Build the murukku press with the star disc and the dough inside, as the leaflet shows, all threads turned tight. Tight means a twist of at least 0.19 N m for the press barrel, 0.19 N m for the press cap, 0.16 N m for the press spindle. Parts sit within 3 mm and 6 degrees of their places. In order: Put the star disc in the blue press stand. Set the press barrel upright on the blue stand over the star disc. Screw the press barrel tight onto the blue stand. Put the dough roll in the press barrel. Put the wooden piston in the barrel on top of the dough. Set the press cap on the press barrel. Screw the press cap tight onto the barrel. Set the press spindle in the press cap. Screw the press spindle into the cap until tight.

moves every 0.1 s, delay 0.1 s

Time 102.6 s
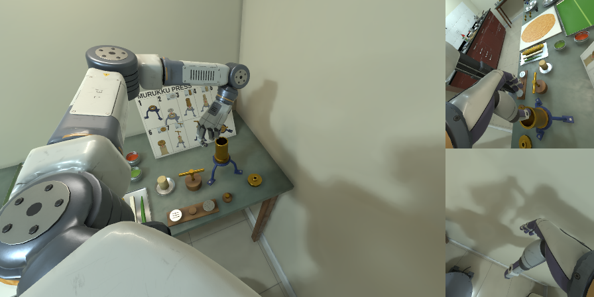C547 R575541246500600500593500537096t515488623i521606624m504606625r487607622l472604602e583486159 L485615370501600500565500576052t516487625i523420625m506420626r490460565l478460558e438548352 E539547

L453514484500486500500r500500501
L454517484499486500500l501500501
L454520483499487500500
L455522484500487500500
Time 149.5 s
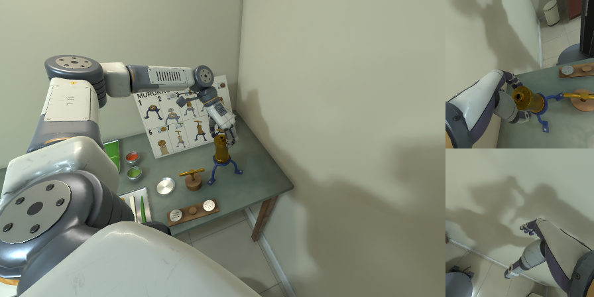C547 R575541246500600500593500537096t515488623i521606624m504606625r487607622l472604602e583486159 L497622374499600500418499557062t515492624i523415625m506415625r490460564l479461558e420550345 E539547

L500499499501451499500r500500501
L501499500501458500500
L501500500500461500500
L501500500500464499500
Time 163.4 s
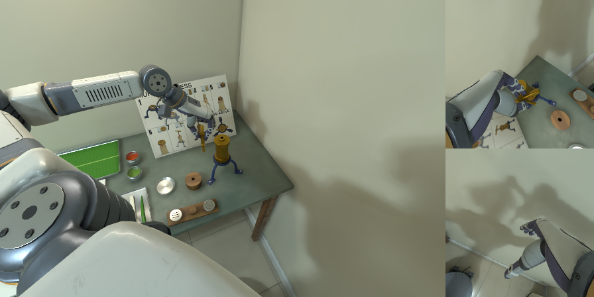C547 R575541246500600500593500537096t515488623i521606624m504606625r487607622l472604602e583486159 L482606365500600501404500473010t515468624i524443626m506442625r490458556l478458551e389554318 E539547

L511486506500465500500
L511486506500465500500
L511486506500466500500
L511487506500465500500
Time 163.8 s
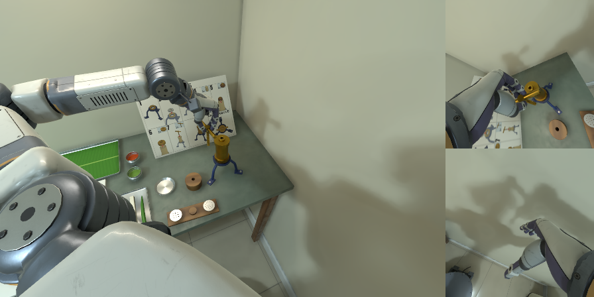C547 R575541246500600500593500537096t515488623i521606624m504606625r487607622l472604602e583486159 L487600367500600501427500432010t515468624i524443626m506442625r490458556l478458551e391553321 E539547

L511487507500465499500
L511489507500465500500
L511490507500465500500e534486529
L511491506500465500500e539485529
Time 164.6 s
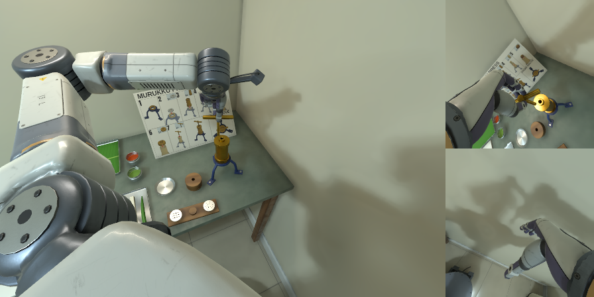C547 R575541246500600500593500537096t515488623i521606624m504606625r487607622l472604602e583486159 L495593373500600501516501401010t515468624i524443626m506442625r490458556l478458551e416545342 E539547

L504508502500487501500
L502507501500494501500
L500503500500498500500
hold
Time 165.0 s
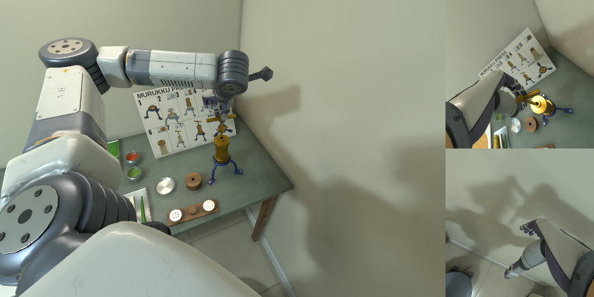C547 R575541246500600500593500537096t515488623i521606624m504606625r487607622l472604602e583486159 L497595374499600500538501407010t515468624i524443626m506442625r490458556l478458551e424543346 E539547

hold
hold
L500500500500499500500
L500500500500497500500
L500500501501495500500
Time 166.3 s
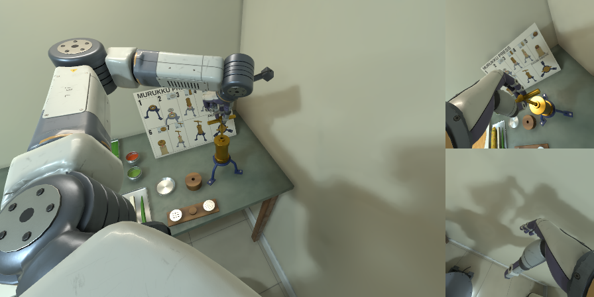C547 R575541246500600500593500537096t515488623i521606624m504606625r487607622l472604602e583486159 L498597374500600502547502412010t515468624i524443626m506442625r490458556l478458551e427544348 E539547

L500503500
L500501500500502500500
L500501500500505500500
L500501500500512500500
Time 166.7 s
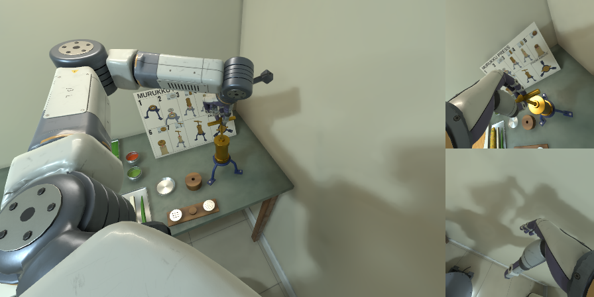C547 R575541246500600500593500537096t515488623i521606624m504606625r487607622l472604602e583486159 L498598374500600502547502412010t515468624i524444626m506442625r490458556l478458551e427544348 E539547

L500501500500519500500
L500501500500530500500
L500502500500539500500
L500502500500543500500
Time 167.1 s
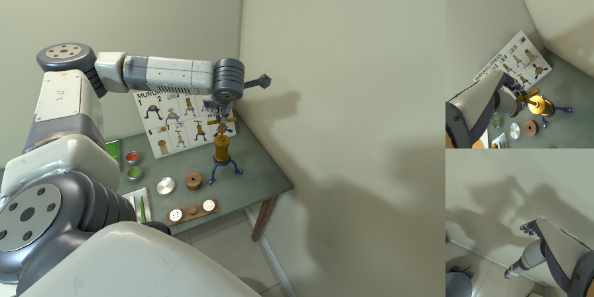C547 R575541246500600500593500537096t515488623i521606624m504606625r487607622l472604602e583486159 L498598374500600502522502402010t515468624i524444626m506442625r490458556l478458551e420545345 E539547

L500502499500543500500
L500502499499545499500
L500502499499543499500
L500501500500536499500
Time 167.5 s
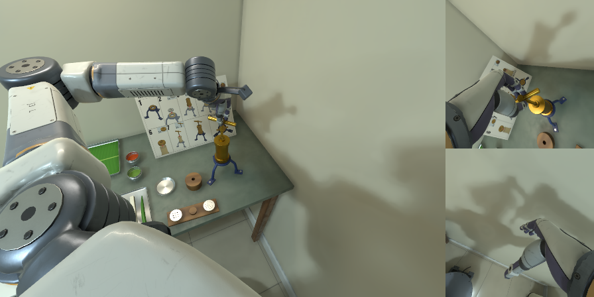C547 R575541246500600500593500537096t515488623i521606624m504606625r487607622l472604602e583486159 L498598374500600501461501408010t515468624i524443626m506442625r490458556l478458551e405549336 E539547

L500501500500528499500
L500498500500516500500
L500496500500506500500
L500496500
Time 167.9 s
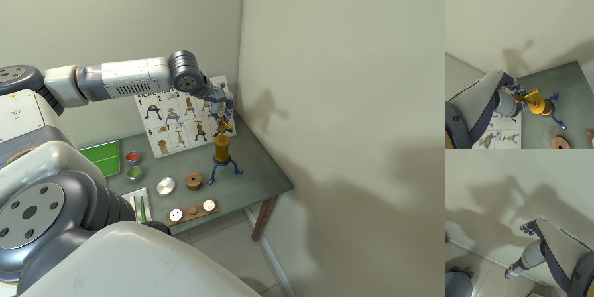C547 R575541246500600500593500537096t515488623i521606624m504606625r487607622l472604602e583486159 L498598374501600501428501431010t515468624i524443626m506442625r490458556l478458551e400550332 E539547

hold
hold
L500497500500501500500t500491497i499505498m500504498
Lt500501500i500501500m500501500
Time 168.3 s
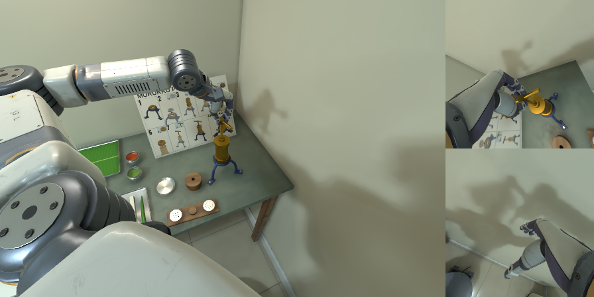C547 R575541246500600500593500537096t515488623i521606624m504606625r487607622l472604602e583486158 L498598374501600501427501431010t515468624i524443626m506442625r490458556l478458551e400550331 E539547

Lt500502500i500498500m500498500
L500496499t500503500i500496500m500495500
L500495499t500509500i500487500m500488500r500501502l500501501
L500491499500499500500t500509500i500487499m500489500r501503503l500500503
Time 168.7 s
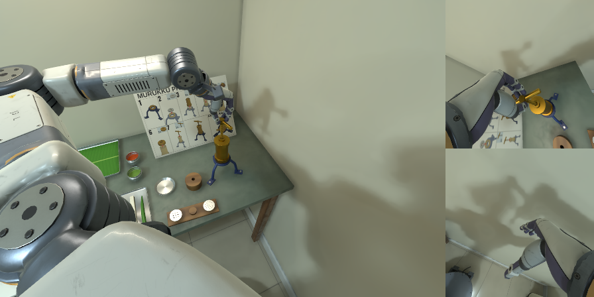C547 R575541246500600500593500537096t515488623i521606624m504606625r487607622l472604602e583486159 L498597374501600501427501432018t516472624i524440626m506438625r490458556l478458551e400550332 E539547

L500486500t500505500r500501506l500501504
L499481498499500501500r500500504l501503504
L496481493496500504500r500500503l501502504
L493484487494500507500r500500502l501501504e505492503
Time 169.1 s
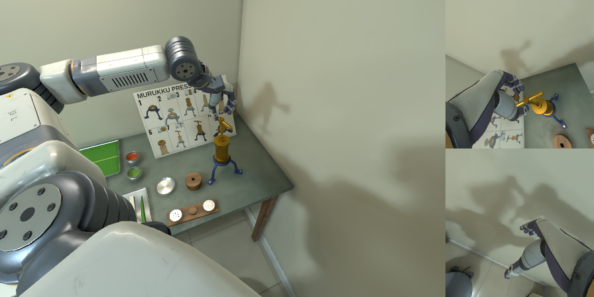C547 R575541246500600500593500537096t515488623i521606624m504606625r487607622l472604602e583486159 L498590373500600500427500432035t515478624i524428625m506429625r490460562l478461556e400549332 E539547

L492488483492500509500r500500502e506492504
L492493482491500510500r500500502e507491505
L493498486492500509500r500500502e506495505
L496501492495500505500r500500502
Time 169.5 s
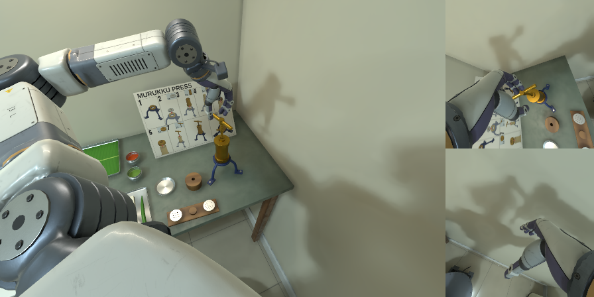C547 R575541246500600500593500537096t515488623i521606624m504606625r487607622l472604602e583486159 L494586366488599489428484432035t515478624i524428625m506429625r490460565l479461559e402547333 E539547

L498503497
L499501499500500501500
hold
L500500500
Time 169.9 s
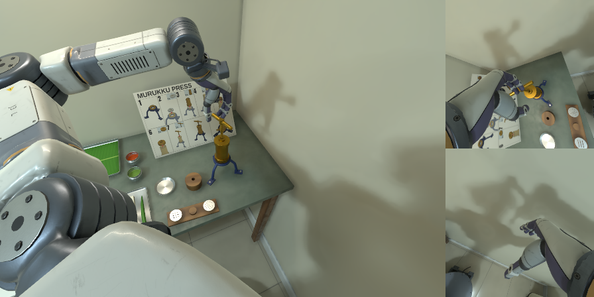C547 R575541246500600500593500537096t515488623i521606624m504606625r487607622l472604602e583486159 L493587365485598486429479433035t515478624i524428625m506429625r490460566l479461559e403546334 E539547

hold
Lt504497500i500496501m500499500
Lt528484498i501479500m500486503r500501505l500500501
Lt547464485i502458493m500461502r498491534l500500514
Lt545447469i502442477m499442492r494449553l492478540
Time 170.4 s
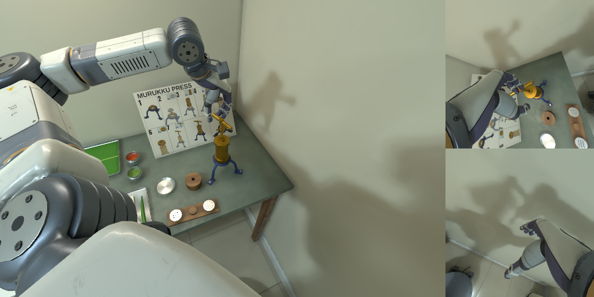C547 R575541246500600500593500537096t515488623i521606624m504606625r487607622l472604602e583486159 L493587365485598486429479433036t525474625i525421626m506425626r490460567l479461560e403546334 E539547

Lt518440457m498441479r492404529l482436536
Lt493452463i500477484m498465481r494414499l478421508
Lt486474480i500491491m499486489r499454482l487444487
Lt493492494i500497497m500498498l497479487
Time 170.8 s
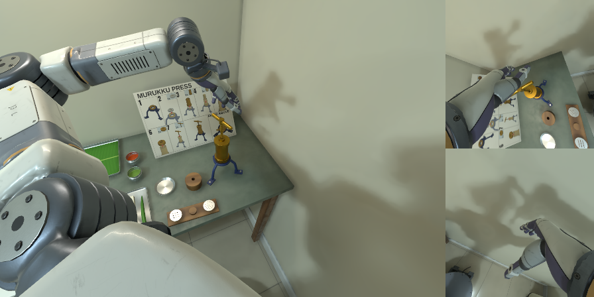C547 R575541246500600500593500537096t515488623i521606624m504606625r487607622l472604602e583486159 L493587365485598486429479433032t567407581i527363604m504356611r482374613l461402602e403546334 E539547

Lt497504507i501506506m500520512r501507505l500498498
Lt492512514i502514512m500577513r504553516l503522513
Lt483517516i502526518m501601474r507593489l513565508
Lt478516511i502520512m501574440r506583449l519577473
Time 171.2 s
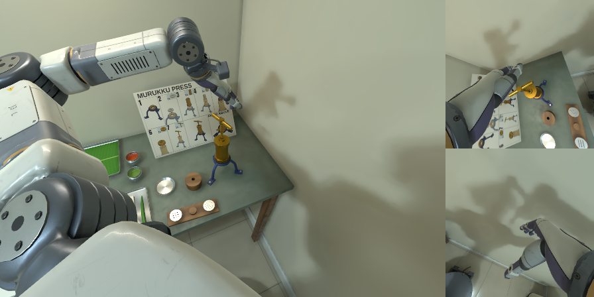C547 R575541246500600500593500537096t515488623i521606624m504606625r487607622l472604602e583486159 L493587365485598486429479433012t556403583i528367607m504386625r484382616l459388594e403546334 E539547

Lt483511505r505541444l514551453
Lt491504500i500506503r501507469l508514463
Lt498503500m500499494l502499485
Lt500503501r500499494l501499495
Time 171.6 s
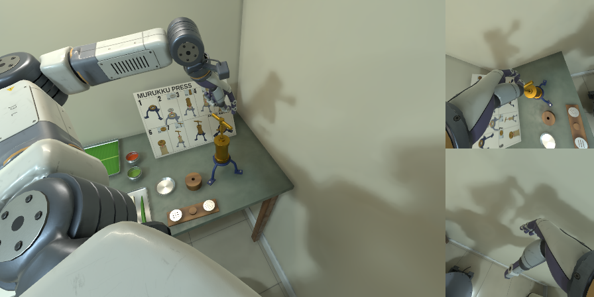C547 R575541246500600500593500537096t515488623i521606624m504606625r487607622l472604602e583486159 L493587365485598486429479433000t533419594i529387620m505460566r490464564l478463560e403546334 E539547

L500501500l500500497
L500504500r500500498
L500509500499500500500r500499499l500500499
L500514501
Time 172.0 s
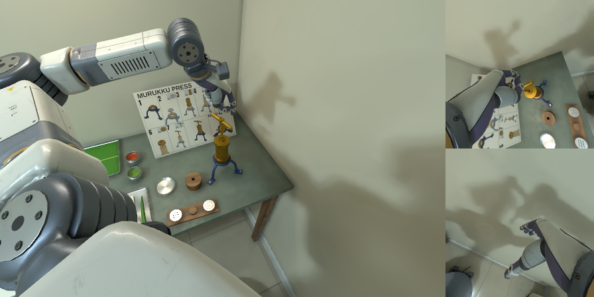C547 R575541246500600500593500537096t515488623i521606624m504606625r487607622l472604602e583486159 L493587365485598486429479433000t533422595i529390621m505460564r490463559l478463555e403546334 E539547

L500517501
L500519501
L500516500
L500512498
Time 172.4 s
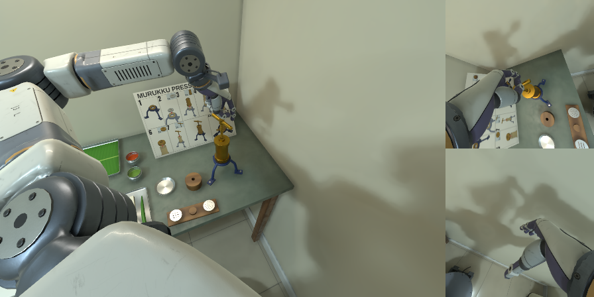C547 R575541246500600500593500537096t515488623i521606624m504606625r487607622l472604602e583486159 L493594365485598485429479433000t533422595i529390621m505460564r490462558l478463554e403547334 E539547

L500506496
L498503493
L495500489
L492500486
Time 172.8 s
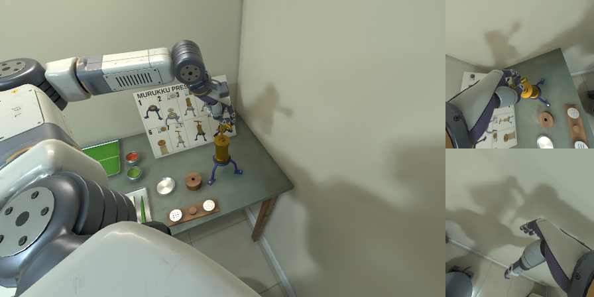C547 R575541246500600500593500537096t515488623i521606624m504606625r487607622l472604602e583486159 L493597363485598485429479433000t533422595i529390621m505460564r490462558l478463554e402548333 E539547

L488500486
L482500487i500502501
L476500492
L470501499i500503501
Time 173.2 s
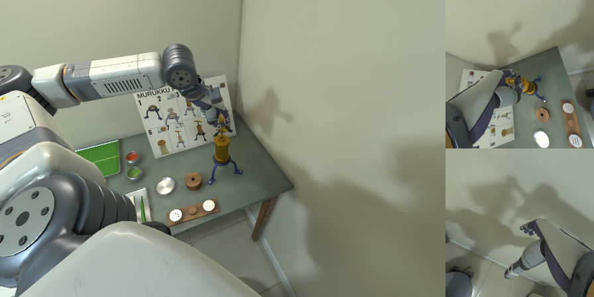C547 R575541246500600500593500537096t515488623i521606624m504606625r487607622l472604602e583486159 L488597358485598486429479433000t533422595i529388621m505460564r490462558l478463554e397550328 E539547

L470501509
L475501519i499503501
L485500528
L496501532i498502501
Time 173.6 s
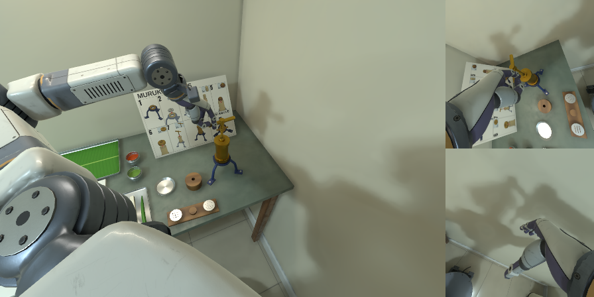C547 R575541246500600501593500537096t515488623i521606624m504606625r487607622l472604602e583486159 L477597361485598485429479433000t533422595i530390621m505460564r490462558l478463554e390553321 E539547

L508501531
L519501526i499499500
L527500516
L531500505i499497499
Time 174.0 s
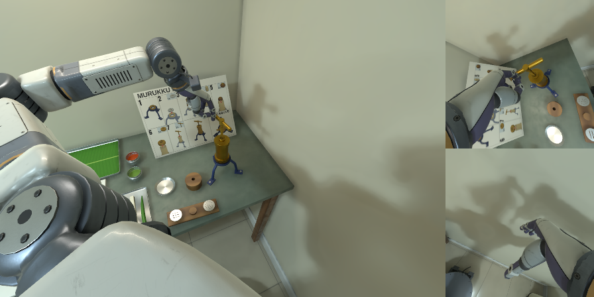C547 R575541246500600500593500537096t515488623i521606624m504606625r487607622l472604602e583486159 L478598373485598485429479433000t533422595i528394623m505460564r490462558l478463554e395551326 E539547

L531500493i500497499
L527501483
L517501474i502496498
L507500469
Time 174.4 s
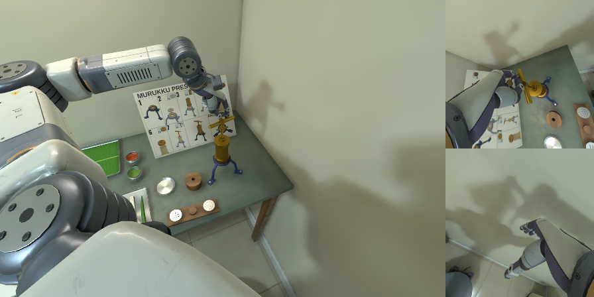C547 R575541246500600500593500537096t515488623i521606624m504606625r487607622l472604602e583486158 L490598371485598485429479433000t533422595i527392622m505460564r490462558l478463554e403549333 E539547

L494500469i502498499
L483500472
L475501481
L469501492i501503501
